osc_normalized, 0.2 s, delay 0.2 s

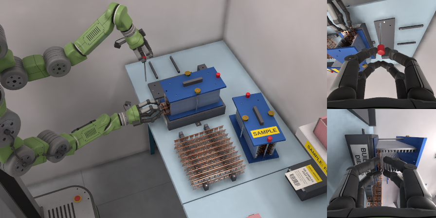R 644 46 76, 100 0 1, -1 1 100, 5, tips 19 -10 145, 18 12 145, -18 11 144, -18 -9 144. L 654 212 250, 41 -7 -91, 17 99 0, 12, tips 19 12 146, 18 -15 146, -18 -6 146, -18 4 146. Base. Camera 354 -950 1278, 20 62 -76, 94 -33 -3

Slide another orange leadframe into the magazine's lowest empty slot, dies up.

[-0.038, -0.166, 0.001, 0.399, -0.078, -0.082, 0.88, 0.000, -0.013, 0.001, 0.000, 0.006, 0.007, 0.000, 0.009, 0.001, 0.000, -0.014, 0.007, -0.003, 0.000, 0.002, 0.000, 0.000, 0.000, 1.00, 0.000, 0.000, 0.000, 0.000, 0.000, 0.000, 0.000, 0.000, 0.000, 0.000, 0.000, 0.000, 0.000, 0.000, 0.000]
